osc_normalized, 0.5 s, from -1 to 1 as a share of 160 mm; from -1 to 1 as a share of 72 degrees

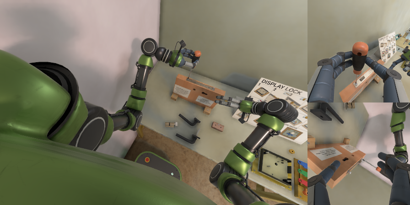R 548 -137 232, 6 91 -41, -47 39 79, 90, tips 0 -54 145, 12 53 147, -12 53 146. L 634 77 369, 71 -63 -31, -67 -74 -1, 25, tips 0 22 144, 12 -20 146, -12 -20 146. Base. Camera 94 30 824, 43 22 -88, 46 -89 0

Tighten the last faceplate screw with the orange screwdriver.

[-0.003, -0.002, 0.001, 0.000, 0.000, 0.000, -0.42, 0.000, 0.000, 0.000, 0.000, 0.000, 0.000, 0.000, 0.000, 0.000, -0.012, -0.034, -0.003, 0.002, 0.003, 0.570, 0.83, 0.000, 0.000, 0.000, 0.000, 0.000, 0.000, 0.000, 0.000, 0.000, 0.000, 0.000, 0.000]
